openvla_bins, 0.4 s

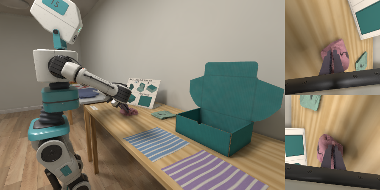R -119 126 1185, 41 67 61, -56 72 -42, 8. L -178 108 1267, 59 72 35, 72 -67 17, 7. Base. Camera 405, 0 -98 -20

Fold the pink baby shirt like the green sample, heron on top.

137 100 128 108 122 161 13 138 100 128 106 123 160 13 128 128 128
